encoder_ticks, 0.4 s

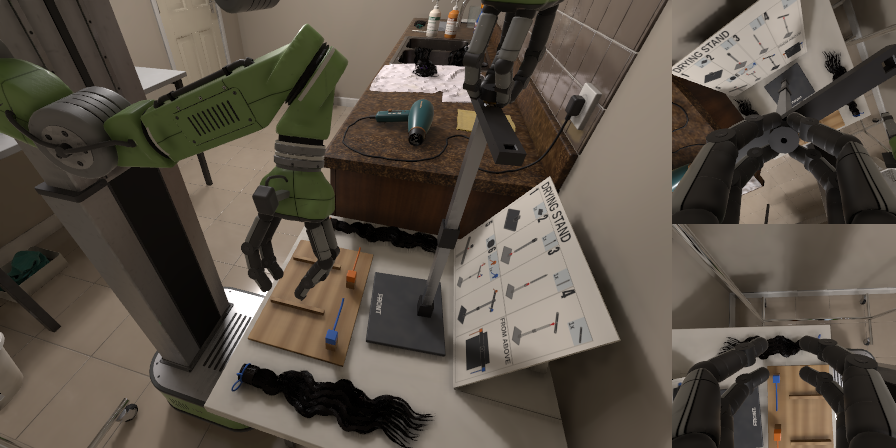R joints -11 -31 81 62 89 152 -63, 440 -238 322, 0 -42 -91, -100 0 0, 32, tips 18 -24 146, 18 24 147, -18 24 147, -18 -24 147. L joints -20 65 36 11 121 146 -160, 654 -11 516, 1 1 -100, -52 -85 -1, 4, tips 19 10 146, 18 -10 146, -18 -11 146, -18 12 146. Torso joints 827. Base. Camera 575 -477 650, -21 73 -65, 96 28 0
1927,1698,2968,2757,3066,3775,1326,32,18,-24,146,18,24,147,-18,24,147,-18,-24,147,1817,2786,2458,2173,3423,3707,231,4,19,10,146,18,-10,146,-18,-11,146,-18,12,146,827,0,0,2048

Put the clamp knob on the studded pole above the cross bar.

1927,1698,2967,2756,3066,3775,1326,32,18,-24,146,18,24,146,-18,24,146,-18,-24,146,1816,2782,2398,2272,3350,3794,728,9,19,12,147,18,-13,146,-18,-14,147,-18,14,146,827,0,0,2048
